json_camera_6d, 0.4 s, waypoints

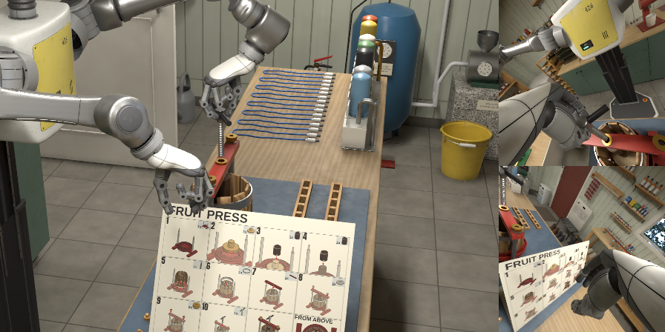R -131 77 1495, -2 89 45, 97 -9 24, 33, tips 14 26 135, 26 75 135, 7 75 135, -11 44 71. L -66 -129 1832, -3 89 45, 94 -13 31, 17, tips 16 -36 133, 26 -69 135, 7 -68 135, -11 -46 60. Base. Camera 1110, 2 -89 -45
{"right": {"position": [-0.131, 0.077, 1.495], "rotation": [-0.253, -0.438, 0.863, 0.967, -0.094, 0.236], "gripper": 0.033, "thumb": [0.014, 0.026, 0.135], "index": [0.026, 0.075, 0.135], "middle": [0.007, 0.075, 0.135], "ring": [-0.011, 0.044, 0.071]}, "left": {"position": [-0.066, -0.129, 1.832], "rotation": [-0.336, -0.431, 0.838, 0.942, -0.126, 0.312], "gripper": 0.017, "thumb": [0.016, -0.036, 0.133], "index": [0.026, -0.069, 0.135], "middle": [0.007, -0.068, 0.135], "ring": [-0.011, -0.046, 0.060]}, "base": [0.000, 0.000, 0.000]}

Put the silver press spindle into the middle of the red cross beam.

{"right": {"position": [-0.131, 0.077, 1.495], "rotation": [-0.254, -0.437, 0.863, 0.967, -0.094, 0.236], "gripper": 0.034, "thumb": [0.014, 0.026, 0.135], "index": [0.026, 0.076, 0.136], "middle": [0.007, 0.076, 0.135], "ring": [-0.011, 0.044, 0.070]}, "left": {"position": [-0.064, -0.122, 1.837], "rotation": [-0.336, -0.422, 0.842, 0.941, -0.106, 0.322], "gripper": 0.001, "thumb": [0.017, -0.065, 0.120], "index": [0.023, -0.053, 0.129], "middle": [0.006, -0.054, 0.128], "ring": [-0.011, -0.046, 0.061]}, "base": [0.000, 0.000, 0.000]}
